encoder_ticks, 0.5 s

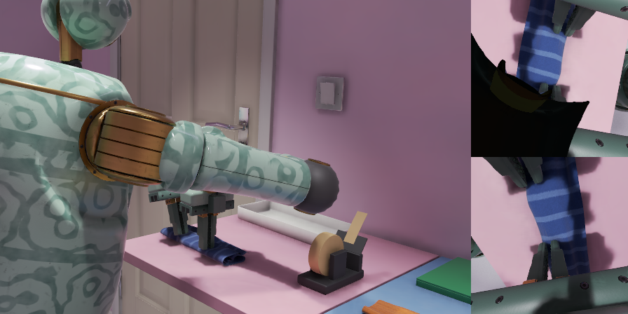R joints 88 22 -84 117 117 -119 48, 403 -42 28, 0 0 -100, 100 -6 0, 7. L joints 77 37 -73 125 105 -100 21, 408 59 31, -1 -33 -94, -100 5 -1, 8. Torso joints 215. Base. Camera -295 -891 414, 66 73 -18, 74 -67 3
3046,2293,1089,3381,3380,691,2597,7,2920,2465,1216,3467,3247,913,2287,8,215,0,0,2048

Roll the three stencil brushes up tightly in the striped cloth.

3062,2292,1104,3333,3398,687,2552,9,2945,2451,1225,3411,3282,904,2252,9,215,0,0,2048
